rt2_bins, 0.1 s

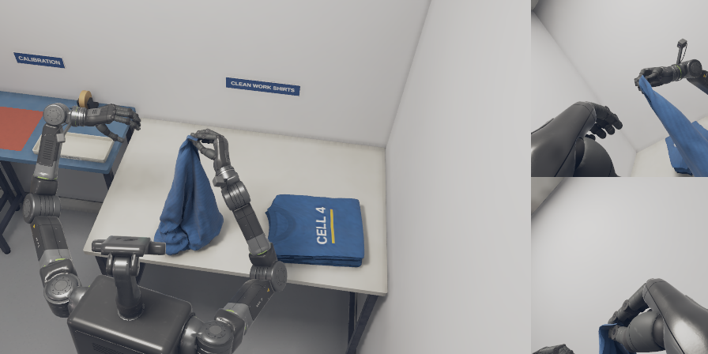R 543 25 1317, 23 97 -2, 78 -17 60, 0, tips 15 40 125, 22 51 126, 5 51 126, -13 47 122, -28 49 110. L 549 262 1252, 24 -66 -71, -24 67 -70, 69, tips 15 -5 124, 21 -89 125, 4 -89 125, -12 -90 122, -27 -88 110. Base. Camera -467 -479 2444, 63 17 -76, 31 -95 4

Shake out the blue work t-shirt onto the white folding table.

0 129 127 133 121 134 127 255 128 128 128 128 128 128 128 128 128 128 128 128 128 128 128 128 128 128 128 128 128 71 128 128 128 128 128 128 128 128 128 128 128 128 128 128 128 128 128 128
